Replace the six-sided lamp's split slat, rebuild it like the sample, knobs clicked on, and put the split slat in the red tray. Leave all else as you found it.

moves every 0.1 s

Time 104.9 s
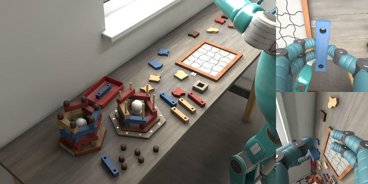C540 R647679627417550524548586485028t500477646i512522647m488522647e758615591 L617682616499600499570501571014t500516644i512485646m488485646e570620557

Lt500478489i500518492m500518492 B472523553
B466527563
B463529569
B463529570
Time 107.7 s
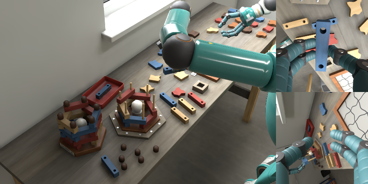C540 R594678575414550491550586505028t500477646i512522647m488522647e711615585 L533682503500600500462500592014t500516644i512485646m488485646e527616429

L464502450499478499500
L464501451500478500500
L464503452499479500500
L466504455499480500500
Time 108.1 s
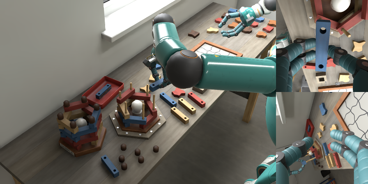C540 R594678575414550491550586505028t500477646i512522647m488522647e711615585 L518683482501600500434501575014t500516644i512485646m488485646e528615408

L473505465499484500500
L483505477500489500500
L492504489
L497501496
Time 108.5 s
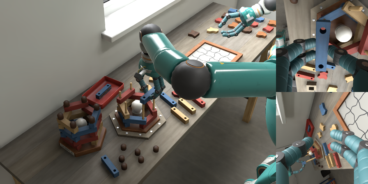C540 R594678575414550491550586505028t500477646i512522647m488522647e711615585 L510685471501600500422501562014t500516644i512485646m488485646e531615400

L500500500499500501500
hold
L500500501500500500500
hold
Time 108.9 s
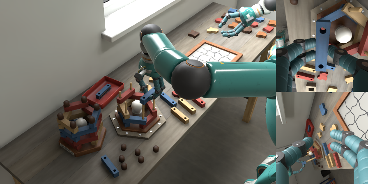C540 R594678575414550491550586505028t500477646i512522647m488522647e711615585 L510685471500600499422501562014t500516644i512485646m488485646e531615400

hold
L500502501
L500504503
L499504503499501500500
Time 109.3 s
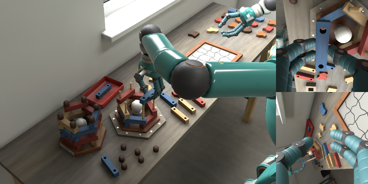C540 R594678575414550491550586505028t500477646i512522647m488522647e711615585 L510686471501600499422501562014t500516644i512485646m488485646e530615400

L499504503
L500504502
L500505500
L500505500
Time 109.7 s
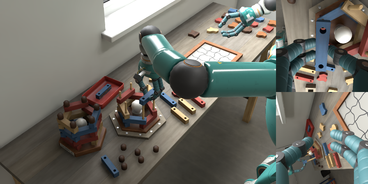C540 R594678575414550491550586505028t500477646i512522647m488522647e711615585 L509687472501600499422501563014t500516644i512485646m488485646e530616402

L500505500
hold
L500501500
hold
hold
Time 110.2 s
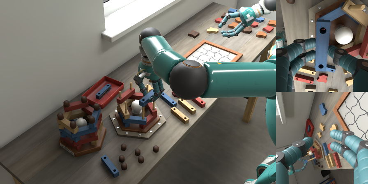C540 R594678575414550491550586505028t500477646i512522647m488522647e711615585 L509689472501600499422501563014t500516644i512485646m488485646e530617402

L500508500e500499502
L500517500
L500523500
L500527500
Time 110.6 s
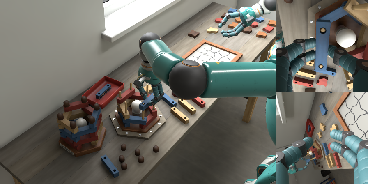C540 R594678575414550491550586505028t500477646i512522647m488522647e711615585 L509695472501600498422502563014t500516644i512485646m488485646e529618403

L500527500
L500525500
L500519500
L500512500t500484493i500514494m500514494
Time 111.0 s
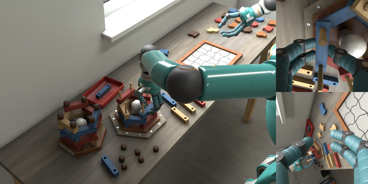C540 R594678575414550491550586505028t500477646i512522647m488522647e711615585 L509705472501600499422501563014t500516644i512485646m488485646e528622404

L500506500t500494498i500505498m500505498
Lt500501500i500499500m500499500
Lt500502500i500498500m500498500
Lt500503500i500497500m500497500
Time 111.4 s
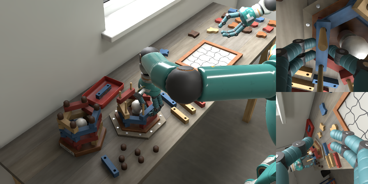C540 R594678575414550491550586505028t500477646i512522647m488522647e711615585 L509707472501600499422501563019t500518645i512483646m488483646e528623405

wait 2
Lt500501500i500498500m500498500
L500497500t500502500m500498500
L500488500t500502501i500498501
L500475500t500502501m500498501
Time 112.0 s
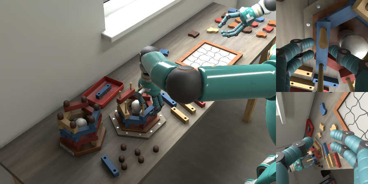C540 R594678575414550491550586505028t500477646i512522647m488522647e711615585 L509705472501600499422501563025t500521645i512480646m488480646e528622404

L500459500
L501449502500501500500t500502500i500499500
L504458506500509499500m500499500
L508474513500520499500t500501500e500490508
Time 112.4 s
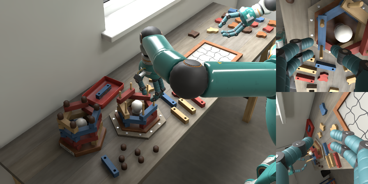C540 R594678575414550491550586505028t500477646i512522647m488522647e711615585 L510686473501600499426501567028t500523645i512478647m488478647e530616402

L513489522500532500500
L517498528500541500500
L520506531500545499500
L519509531500547499500
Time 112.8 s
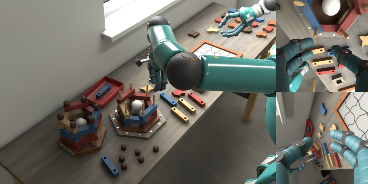C540 R594678575414550491550586505028t500477646i512522647m488522647e711615585 L517684484501600499473501596029t500524645i512478647m488478647e528616411

L519512531500547500500
L520516531501547500500e496509529
L520522531501547500500e497511530
L519529530500546500500e498517531
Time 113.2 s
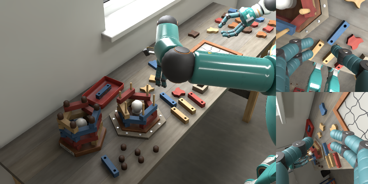C540 R594679575414550491550586505028t500477646i512522647m488522647e711615585 L525692498500600499542500591029t500524645i512478647m488477647e526621424

L516541527500541500500e500523529
L514550522501533500500e501527526
L509544513501520500500
L504532504500509500500
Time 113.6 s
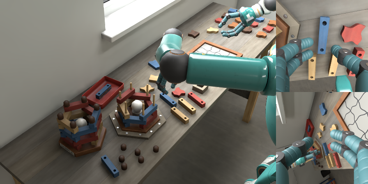C540 R594678575414550491550586505028t500477646i512522647m488522647e711615585 L531710507500600500579500561029t500524645i512478647m488477647e526631435

L501516501
hold
hold
hold
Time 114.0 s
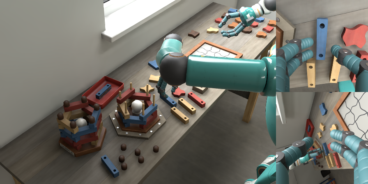C540 R594678575414550491550586505028t500477646i512522647m488522647e711615585 L531714507500600500581500559029t500524645i512478647m488477647e526634436

L499515499
L500529499m500501500
L500526499t500494499i500505499m500505499
L500513501t500497500i500504500m500504500
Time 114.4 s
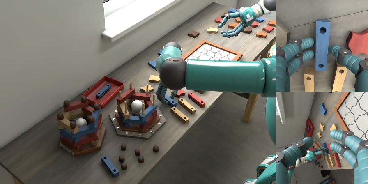C540 R594678575414550491550586505028t500477646i512522647m488522647e711615585 L531723507500600500581500559024t500521645i512480646m488480646e526638437

L500505500t500495500i500505500m500505500
Lt500496500i500504500m500504500
R500500500 L500500500t500493497i500506498m500506498
Lt500481491i500515494m500515494
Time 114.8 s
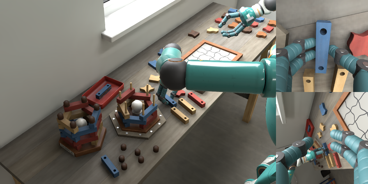C540 R594678575414550491550586505028t500477646i512522647m488522647e711615585 L531724507500600500581500559016t500517645i512484646m488484646e526639437

Lt500473486i500521491m500521491
L500497500i500521491m500521491
L500485500i500522490m500522490
L499470500i500521491m500521491
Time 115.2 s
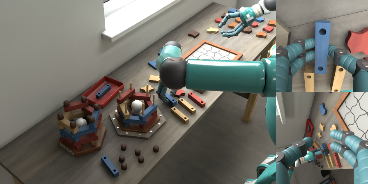C540 R594678575414550491550586505028t500477646i512522647m488522647e711615585 L531720507500600500581500559014t500515644i512485646m488485646e526638437

L496452497
L493440492500502500500t500476488i500520491m500520491
L484438483500506500500
L475445473499510499500
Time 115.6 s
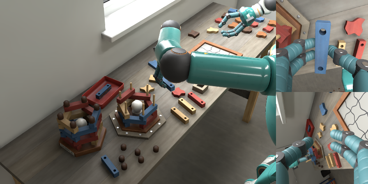C540 R594678575414550491550586505028t500477646i512522647m488522647e711615585 L526695502499600500584500554014t500515644i512485646m488484646e525626429

L466458464499513499500e502476463
L462471461500514500500t500477489i500520492m500520492e503482463
L469488468499511500500
L481500479499508500500
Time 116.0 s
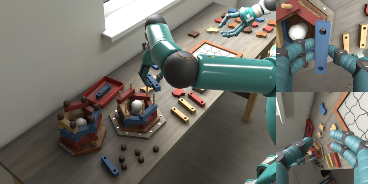C540 R594678575414550491550586505028t500477646i512522647m488522647e711615585 L513685487500600500592500538014t500515644i512485646m488485646e527618415

L490503490
Lt500478489i500519492m500519492
Lt500479490i500518492m500518492
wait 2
Lt500480491m500517493
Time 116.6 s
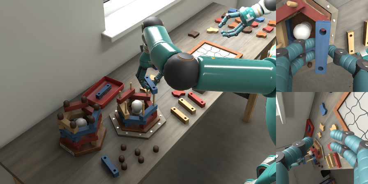C540 R594678575414550491550586505028t500477646i512522647m488522647e711615585 L511686486500600500593500537014t500516644i512485646m488485646e527619413

hold
L501500501
hold
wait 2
L500501500
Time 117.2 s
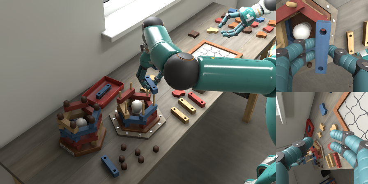C540 R594678575414550491550586505028t500477646i512522647m488522647e711615585 L511686486500600500593500537014t500516644i512485646m488485646e527619413

L500503500
L500505500i500517493
L500505499
L500505500
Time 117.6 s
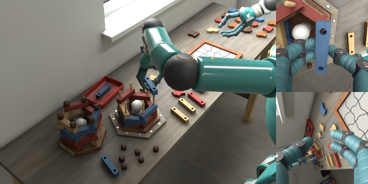C540 R594678575414550491550586505028t500477646i512522647m488522647e711615585 L511688486500600500593500537014t500516644i512485646m488485646e527619413

L500505500
L500505500
L501505500
L501504500
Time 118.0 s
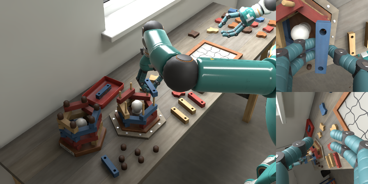C540 R594678575414550491550586505028t500477646i512522647m488522647e711615585 L511690486500600500593500537014t500516644i512485646m488485646e527620413

hold
hold
hold
L500508500
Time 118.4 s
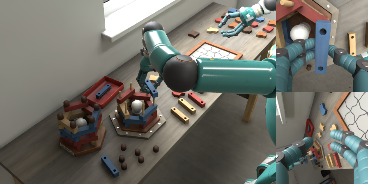C540 R594678575414550491550586505028t500477646i512522647m488522647e711615585 L511691486500600500593500537014t500516644i512485646m488485646e527620413

L500517500
L500524500
L500525500500500501500
L500520500
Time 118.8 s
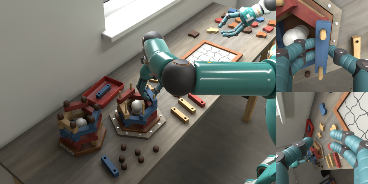C540 R594678575414550491550586505028t500477646i512522647m488522647e711615585 L511701486499600499593501537014t500516644i512485646m488485646e526624414

L500512500t500485494i500513495m500513495
L500506500t500495498i500505498m500505498
Lt500501500i500499500m500499500
Lt500502500i500498500m500498500
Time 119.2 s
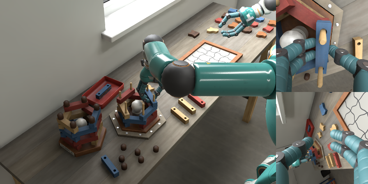C540 R594678575414550491550586505028t500477646i512522647m488522647e711615585 L511703486499600500593501537017t500518645i512483646m488483646e526626414

L500501500t500503500i500497500m500497500
Lt500503500i500497500m500497500
Li500497500m500497500
Lt500502500i500497500m500497500
L500498500t500502500
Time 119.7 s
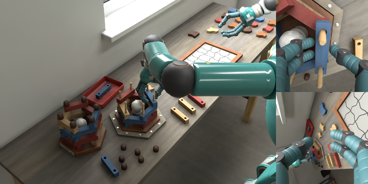C540 R594678575414550491550586505028t500477646i512522647m488522647e711615585 L512703486499600500593501537025t500521645i512479646m488479646e526626414

L500489500i500498500m500498500
L500479500t500502501
L500468500
L502463500
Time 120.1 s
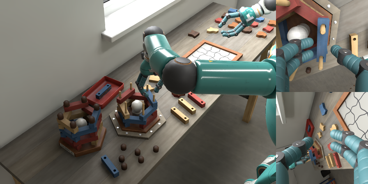C540 R594678575414550491550586505028t500477646i512522647m488522647e711615585 L512692486499600500593501537029t500523645i512478646m488478646e526623413

L509471500500497500500
L521485499500494499500e503488495
L536499498500491499500
L547510497501489500500
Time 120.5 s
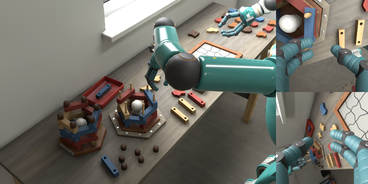C540 R594678575414550491550587505028t500477646i512522647m488522647e711615585 L523687485499600500589501546029t500524646i512478646m488478646e527618411

L549526496500488500500
L542536497500489499500
L531545498500492499500
L520549498500495499500
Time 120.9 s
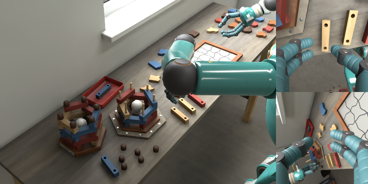C540 R594678575414550491550586505028t500477646i512522647m488522647e711615585 L539704484500600499582501558029t500524646i512478646m488478646e526623413

L511540499
L504528500501499500500
L500514500
hold
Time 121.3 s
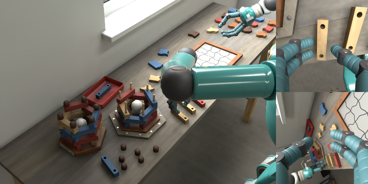C540 R594678575414550491550586505028t500477646i512522647m488522647e711615585 L541714484500600500581500559029t500524646i512478646m488478646e526630415

L500500500
hold
L500503500
L501515500e499505505
L501527499500499500500t500498500i500502500m500502500e499511507
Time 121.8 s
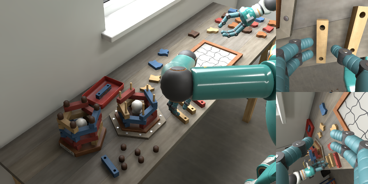C540 R594678575414550491550586505028t500477646i512522647m488522647e711615585 L542719484500600500581500559029t500524646i512478646m488478646e526631415

L501524499t500493498i500504499m500504499
L500514500t500497500i500502500m500502500
L500506500t500496500i500504500m500504500
Lt500497501i500503501m500503501
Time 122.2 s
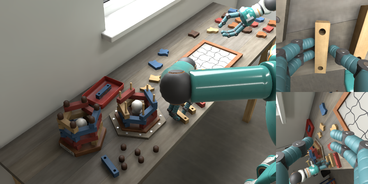C540 R594678575414550491550586505028t500477646i512522647m488522647e711615585 L542724484500600500580500560020t500519645i512481646m488481646e525635417

Li500503501m500504501
Lt500494498i500504499m500504499
Lt500481491i500514494m500514494
L500498500t500473485i500521490m500521490
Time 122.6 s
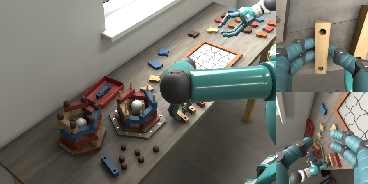C540 R594678575414550491550586505028t500477646i512522647m488522647e711615585 L542724484500600500580500560015t500516645i512484646m488484646e525635417

L500486500t500478489i500517493m500517493
L499470500i500517493m500517493
L497455500500498500500
L494446498499497500500
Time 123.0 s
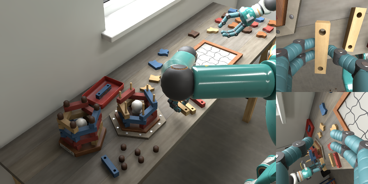C540 R594678575414550491550586505028t500477646i512522647m488522647e711615585 L541709483500600500579500561014t500515644i512484646m488484646e526629414

L487443496499494500500
L478446492500489500500
L466455488500483500500e508476479
L456466484500478500500
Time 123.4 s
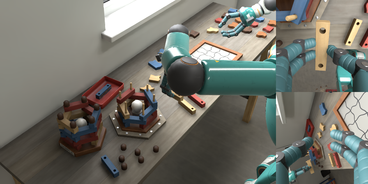C540 R594678575414550491550587505028t500477646i512522647m488522647e711615585 L529688479499600500566500576014t500515644i512484646m488484646e529617406

L449480481500475500500
L445492479499473500500
L444498480499473500500
L448501481500475500500
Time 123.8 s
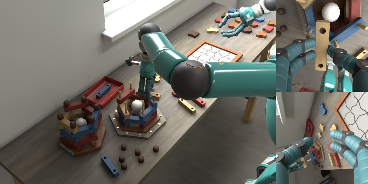C540 R594678575414550491550586505028t500477646i512522647m488522647e711615585 L506684470501600500531500595014t500515644i512484646m488484646e530616400

L460505485500481501500
L474506490499487501500
L488505495
L496502499500498501500
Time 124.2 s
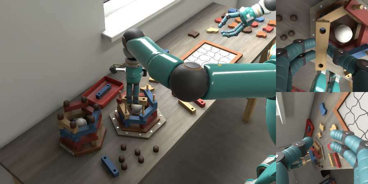C540 R594678575414550491550586505028t500477646i512522647m488522647e711615585 L496686467500600499515501599014t500515644i512484646m488484646e530617401

hold
hold
hold
L500499501
L500499502
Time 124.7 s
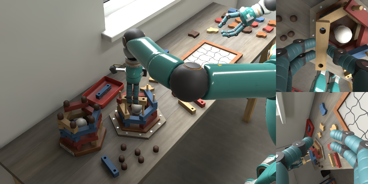C540 R594678575414550491550586505028t500477646i512522647m488522647e711615585 L496686467500600499515501599014t500515644i512484646m488484646e530617401

L500501502
L500503501
L500504500
L500504500
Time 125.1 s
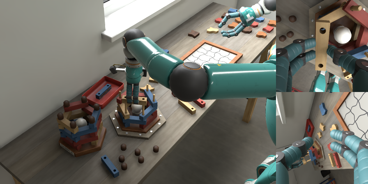C540 R594678575414550491550586505028t500477646i512522647m488522647e711615585 L496687467500600499515501599014t500515644i512484646m488484646e530618401

L500503500
hold
hold
hold
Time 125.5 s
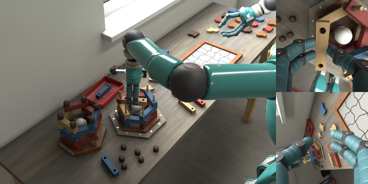C540 R594678575414550491550586505028t500477646i512522647m488522647e711615585 L496688467500600499515501599014t500515644i512484646m488484646e530618401

L500508501
L500518501
L500524500
L500525500e498505503
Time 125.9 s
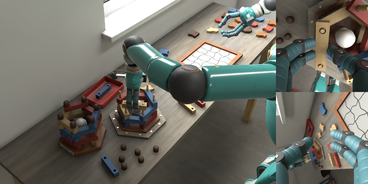C540 R594678575414550491550586505028t500477646i512522647m488522647e711615585 L496694467500600499515501599014t500515644i512484646m488484646e529620402

L500520501
L501513501t500484493i500513495m500513495
Lt500495498i500505499m500505499
L500502500t500501500i500499500m500499500
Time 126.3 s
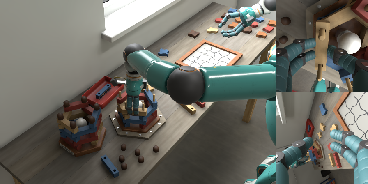C540 R594678575414550491550586505028t500477646i512522647m488522647e711615585 L496700467500600499515501599015t500515644i512484646m488484646e529622403

Lt500502500i500498500m500498500
Lt500503500i500497500m500497500
Lt500503500i500497500m500497500
L500500500
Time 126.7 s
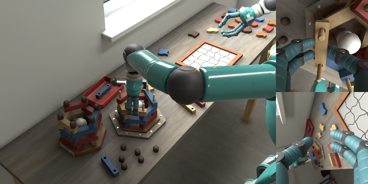C540 R594678575414550491550586505028t500477646i512522647m488522647e711615585 L496700467500600499515501599022t500519645i512480646m488480646e529622403

Lt500503500
L500498500t500503500i500499500m500499500
L500490500i500499500m500499500
L500480500i500499500m500499500
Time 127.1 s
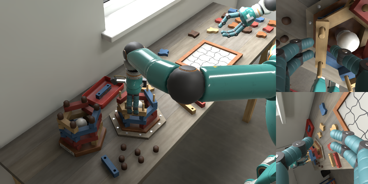C540 R594678575414550491550586505028t500477646i512522647m488522647e711615585 L496697467500600499515501599027t500522645i512479646m488479646e529621403

L500472500t500501500m500499500
L502469501500501500500i500499500
L510477505500505499500t500501501
L521488512500509499500
